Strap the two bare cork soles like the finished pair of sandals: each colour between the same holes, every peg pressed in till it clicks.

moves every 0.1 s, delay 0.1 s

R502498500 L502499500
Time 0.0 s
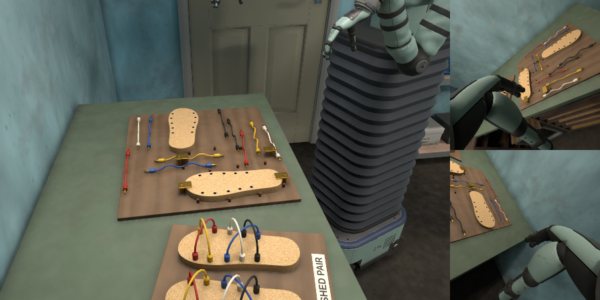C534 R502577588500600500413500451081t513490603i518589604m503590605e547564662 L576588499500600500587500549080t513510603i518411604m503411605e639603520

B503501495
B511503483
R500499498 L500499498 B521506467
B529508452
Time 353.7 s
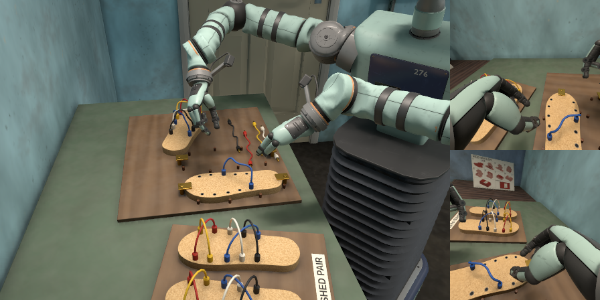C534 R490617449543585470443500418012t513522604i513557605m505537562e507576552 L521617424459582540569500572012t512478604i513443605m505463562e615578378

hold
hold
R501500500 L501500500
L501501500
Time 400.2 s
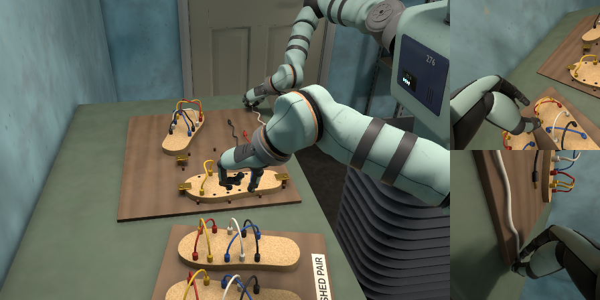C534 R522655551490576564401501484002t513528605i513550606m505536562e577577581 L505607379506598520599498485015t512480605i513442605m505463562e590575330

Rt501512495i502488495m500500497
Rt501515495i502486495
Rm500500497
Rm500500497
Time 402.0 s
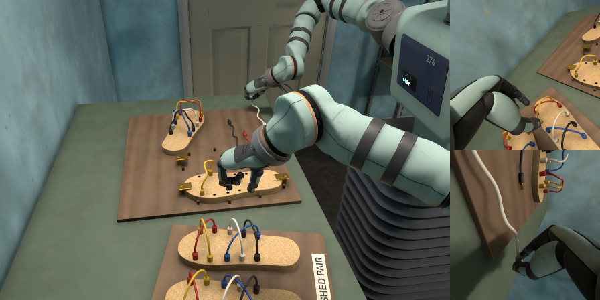C534 R522648551490576564401501484001t513530604i513549605m505538553e579572582 L505607379506598520599497485015t512480605i513442605m505463562e590575330

Re508514504
Re511521504
Re513522505
Re514524504
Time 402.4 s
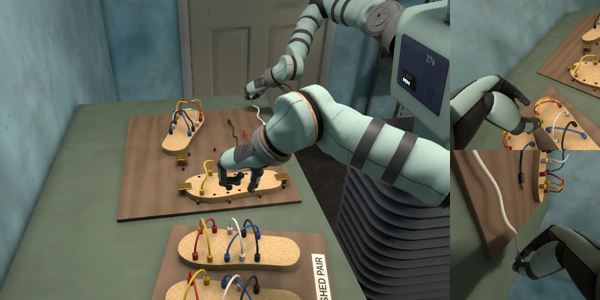C534 R522648551490576564401501484001t513530604i513549605m505538553e584580584 L505607379506598520599498485015t512480605i513442605m505463562e590575330

Re515526503
Re516530501
Re517535499
R500498499e519539497
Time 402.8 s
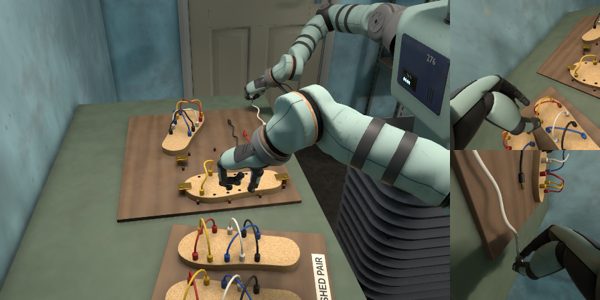C534 R522648551491577564401501484001t513530604i513549605m505538553e591592585 L505607379506598520599497485015t512480605i513442605m505463562e590575330

Re521543493
R501498500e522546488
Re516535489
hold
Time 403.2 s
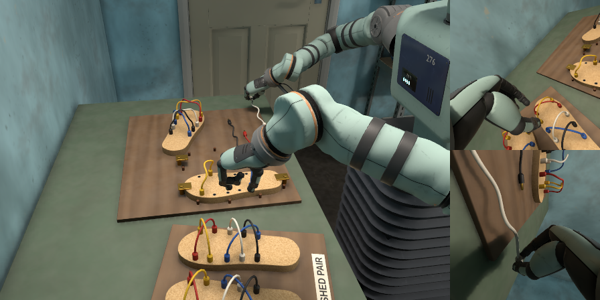C534 R522648551490577563401501484001t513530604i513549605m505538553e600610581 L505607379506598520599497485015t512480605i513442605m505463562e590575330

R501498500
hold
hold
R500497500
R501495500
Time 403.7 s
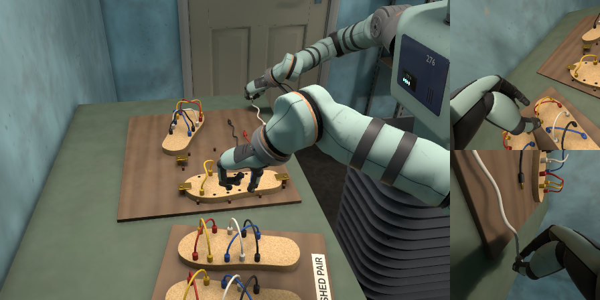C534 R522648551490576564401501484001t513530604i513549605m505538553e600610581 L505607379506598520599498485015t512480605i513442605m505463562e590575330

R501491499
R501486498
R502478496
R503471495
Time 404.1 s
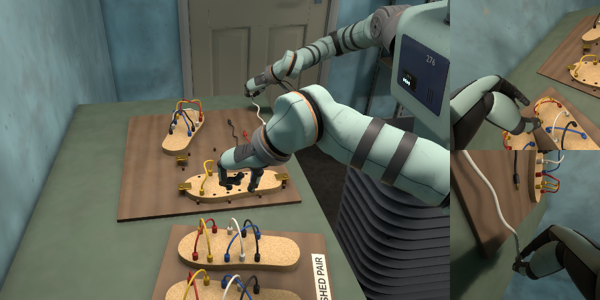C534 R522645551490576564401501484001t513530604i513549605m505538553e599609581 L505607379506598520599498485015t512480605i513442605m505463562e590575330

R503465493499501500500
R503462492497501500500
R503461492495502500500
R503461492494503500500
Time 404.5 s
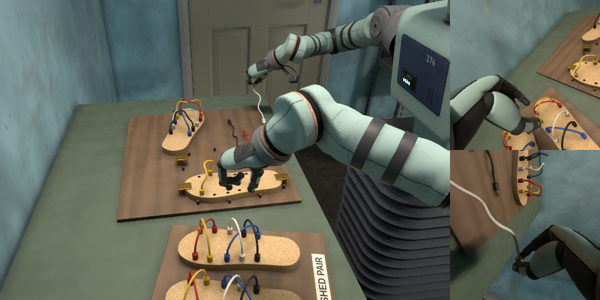C534 R523628547491579561401500485001t513530604i513549605m505538553e594607581 L505607379506598520599498485015t512480605i513442605m505463562e590575330

R503461492494503500500
R503461492493503499500
R503461491492503499500
R503462491492503500500
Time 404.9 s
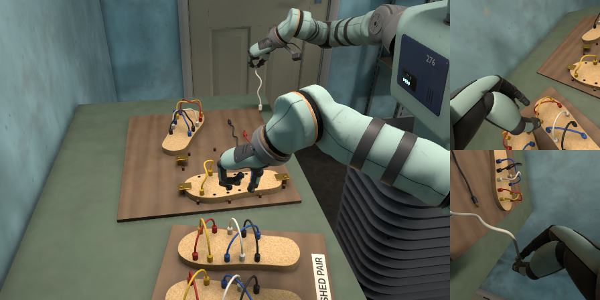C534 R524611543494585553401499489001t513530604i513549605m505538553e586596582 L505607379506598520599497485015t512480605i513442605m505463562e590575330

R502465489492503500500
R501470485492503500500
R499477479492503500500
R496485474491503500500e478483491
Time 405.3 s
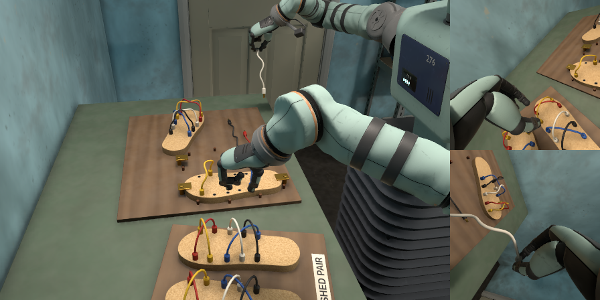C534 R524598537496590543400498494001t513530604i513549605m505538553e579579582 L505607379506598520599498485015t512480605i513442605m505463562e590575330

R494491470491502500500e473493485
R493496466492502501500e471496483
R492499464492503501500e470498481
R492499463491503501500e470501478
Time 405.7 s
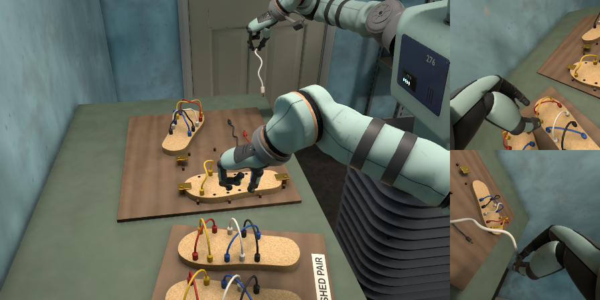C534 R521595522497595531400497499001t513530604i513549605m505538553e567576575 L505607379506598520599497485015t512480605i513442605m505463562e590575330

R493500462491502501500e472502477
R493500463492502501500e474503476
R493499463492502501500e475504475
R493500463491502502500e478501475
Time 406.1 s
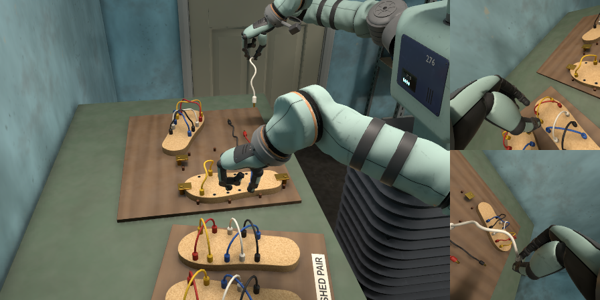C534 R517596505497598520400496504001t513530604i513549605m505538553e555576564 L505607379506598520599498485015t512480605i513442605m505463562e590575330

R492500464491502502500e481498476
R492500464491503501500e481501474
R493500464492503501500e481506471 L501499503
R493500464492502502500e484509472 L501499506
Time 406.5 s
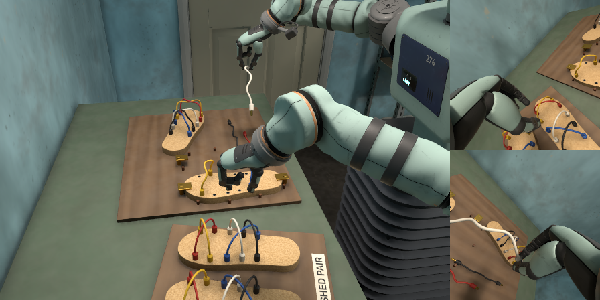C534 R513597488496600507400496509001t513530604i513549605m505538553e547575553 L505607379506598520599497485015t512480605i513442605m505463562e590575331

R493501464491502502500e486511472 L500498515
R493503465491502502500e488514472 L498498525
R492506465492502503500e489516471 L497498532
R492507466492502503500e491518471 L497498537
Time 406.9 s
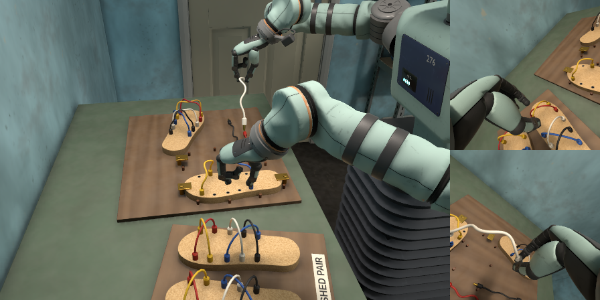C534 R509598471494600495401494513001t513530604i513549605m505538553e541579540 L504607387506598520599497485015t512480605i513442605m505463562e584575334

R493508467491502502500t502513495e494520472 L497498538
R494508468492502502500e496519473 L497497539
R496507472493502503500e498517476 L497497539
R497507478494502502500e499515481 L497499537
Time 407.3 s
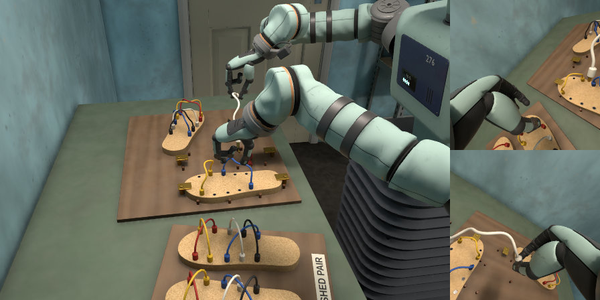C534 R505602456491598485402493517001t513530604i513549605m505538553e539586528 L502607404506598520599497485015t512480605i513442605m505463562e575576341

R497504485496501501500 L497498534500500500500
R498502491497500501500 L498498529
R500500496 L499498519
R502499499499500501500i503486494 L500498510
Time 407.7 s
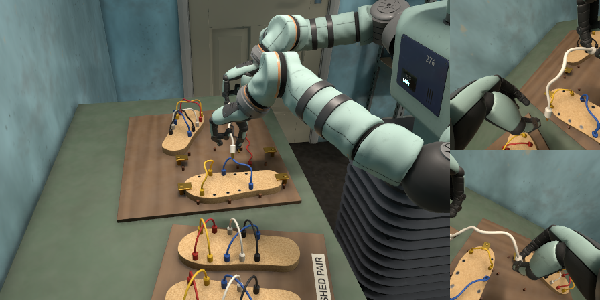C534 R504605449489597479402493519001t513530604i513549605m505538553e538589524 L501607417506598520599497485015t512480605i513442605m505463562e568576349

hold
hold
hold
hold
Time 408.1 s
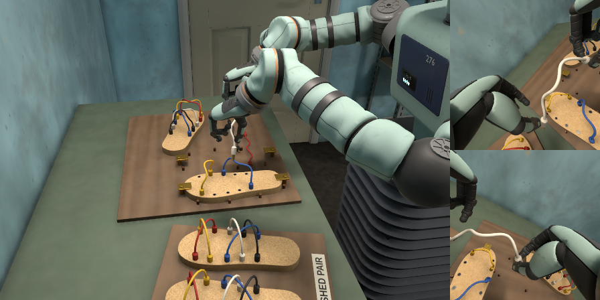C534 R504605449488597479402492519001t513530604i515548605m505538553e539589524 L500607419506598520599497485015t512480605i513442605m505463562e567576349

L501499501
R501498502
hold
hold
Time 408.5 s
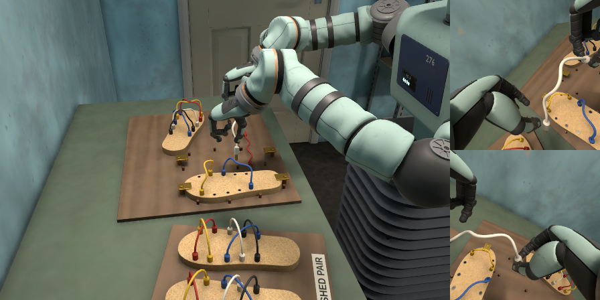C534 R504605449488597479402492519001t513530604i515548605m505538553e539589524 L500607419506598520599497485015t512480605i513442605m505463562e567576349

hold
hold
hold
hold
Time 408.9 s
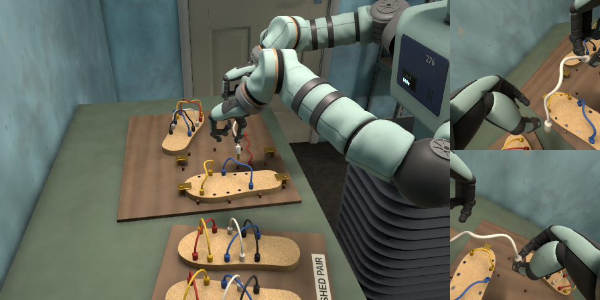C534 R504605449488597479402492519001t513530604i515548605m505538553e539589524 L500607419506598520599497485015t512480605i513442605m505463562e567576349

hold
Rt503513496
hold
hold
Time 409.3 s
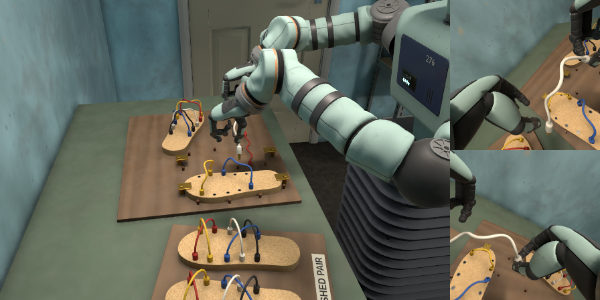C534 R504605449488597479402492519001t514530604i515548605m505538553e539589524 L500607419506598520599497485015t512480605i513442605m505463562e567576349

hold
hold
hold
L503498500501498501500
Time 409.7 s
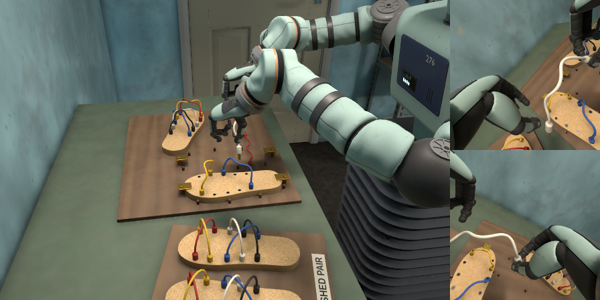C534 R504605449488597479402492519001t514529605i515548605m505538553e539589524 L500607419506598520599497485015t512480605i513442605m505463562e567576349

L505499500503495502500
L507499499504491503500
L509500498505487504500
L511501498506485505500
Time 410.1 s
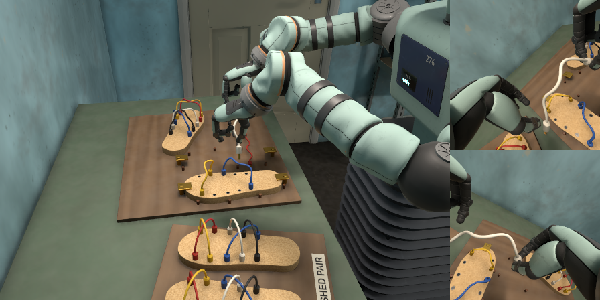C534 R504605449488597479402492519001t514529605i515548605m505538553e539589524 L502607418500597525600501495015t512480605i513442605m505463562e570577346

L511500499507485506500
L511501499506485507500
L511501499504485507500
L509503501501487505500
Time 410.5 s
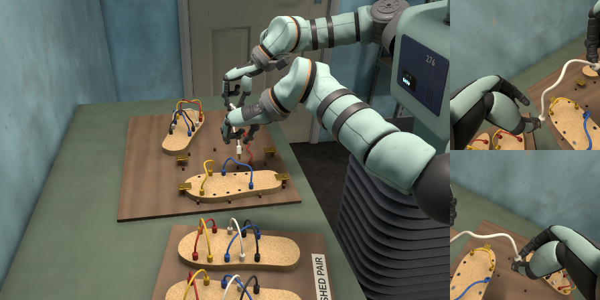C534 R504605449488597479402492519001t514529605i515548605m505538553e539589524 L506608418484593532598510519015t512480605i513442605m505463562e573580343

L505505504497490503500
L501507506493493500500
L499508507490496498500
L499508506491498497500
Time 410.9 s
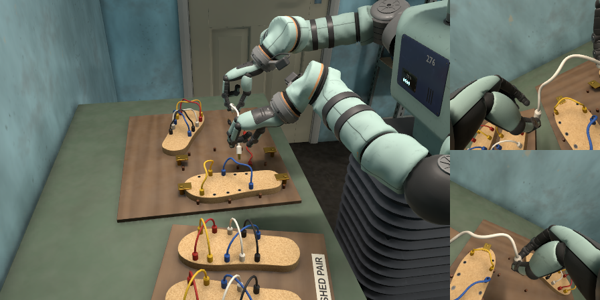C534 R504605449488597479402492519001t514529605i515548605m505538553e539589524 L507611419477594523594515532015t512480605i513442605m505463562e568580349

L499506504494499498500
L500502502
hold
hold
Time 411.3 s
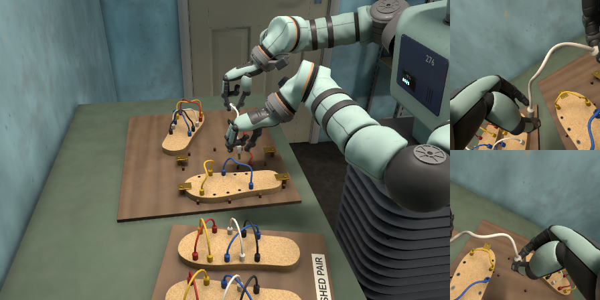C534 R504605449488597479402492519001t514529605i515548605m505538553e539589524 L506614420479596516594515532015t512480605i513442605m505463562e566580351

Lt500497500i500502500
L501499500t501492499i501506499m500500499
Lt500497500i500502500m500500501
Lt500493499i500506499m500500499
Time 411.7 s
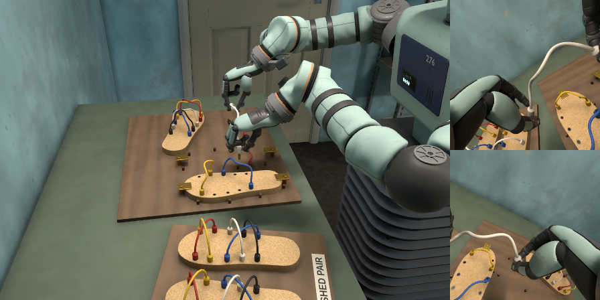C534 R504605449488597479402492519001t514529605i515548605m505538553e539589524 L506614420479596516594515532008t513475604i514445605m505463562e566581351

Lt499502500i499499500m500500501
Lt500502500
hold
hold
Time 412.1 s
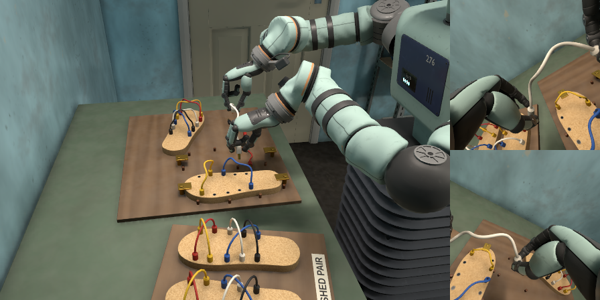C534 R504605449488597479402492519001t514529605i515548605m505538553e539589524 L506614420479596516594515532009t513476604i513445605m505463563e566580351

hold
Lt500496500i500504500
hold
Rt502514495i500488495 Lt500496500i500504500
Lt500496500i501504500
Lt500496500i501504500
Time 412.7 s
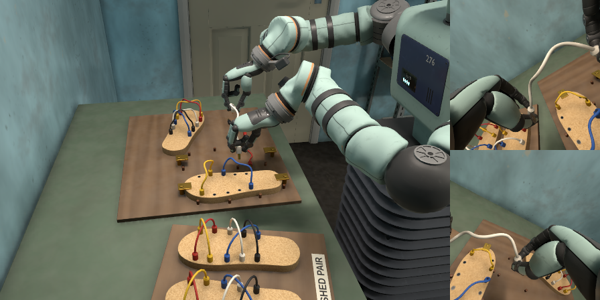C534 R504605449488597479402492519001t515529605i513548605m505538553e539589524 L506614420479596516594515532004t513473604i513448605m505463563e566580351

Lt500496500i501504500
Lt500498499i500503499
Lt501493497i501507497m500500498
Lt501488495i502512495m500500497
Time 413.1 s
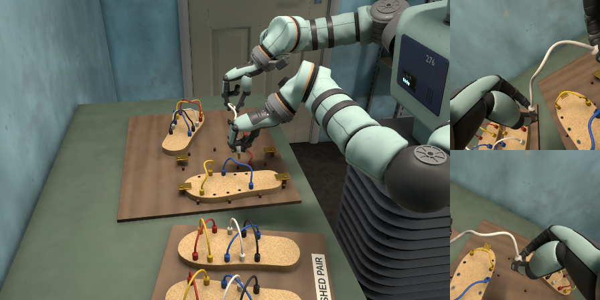C534 R504605449488597479402492519001t515530604i513548605m505538553e539589524 L506614420479596516594515532001t513471605i514450606m505463563e566580351

Lt501487496
Lt501488496m500500497
Lm500500497
Rt500513495
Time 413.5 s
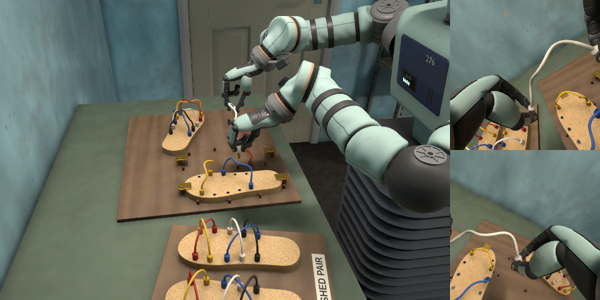C534 R504605449488597479402492519001t515530604i513548605m505538553e539589524 L506614420479596516594515532000t513470604i514451605m505463558e566580351

Lm500500497
R502499500 L501499501
R502501500499500500500 L501500501501501500500
R502507501495501500500 L500504501504502500500m500500498
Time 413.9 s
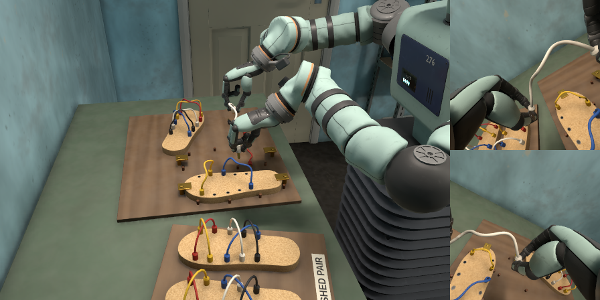C534 R504605449488597478402492519001t515530604i513548605m505538553e539589524 L506614420479596517594515531000t513470604i514451605m505463556e566581351

R502514500491501500500 L498510502508504500500
R502521500487501499500 L497516503511505500500
R502527500484502499500 L496520504514506501500t502488496m500499498
R503531500482503500500 L495521504515507501500
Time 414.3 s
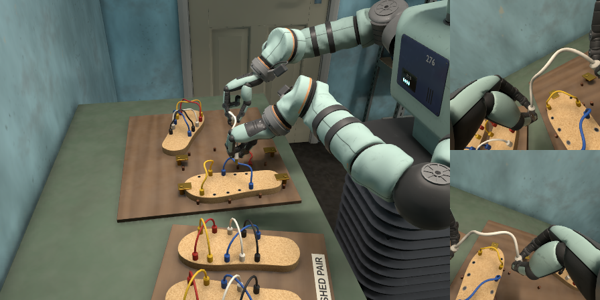C534 R504615448489591461403498522001t515530604i513548605m505538553e543601530 L505622422481592534596510527000t513470604i514451605m506463554e571588347

R503532499482503501500 L495522504515507500500
R503531499482503501500 L495522504516507499500
R503531500482504500500 L495522504516507499500
R502531500483504500500t499513496 L496522504515506499500e509516498
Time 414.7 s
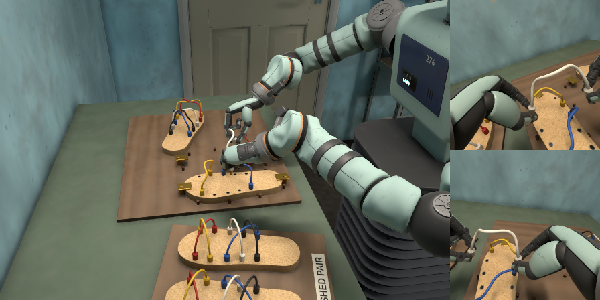C534 R505629447486577438404504527001t515530604i513548605m505538553e554616537 L502632424487582556598504518001t513470604i514451605m506462553e577598345

R502531499484503501500 L496522504514506499500e506513501
R503527499486503501500 L496520503512504499500e504512502
R503521500491502501500 L498516502508502500500
R501516500495501501500 L500511501504501500500
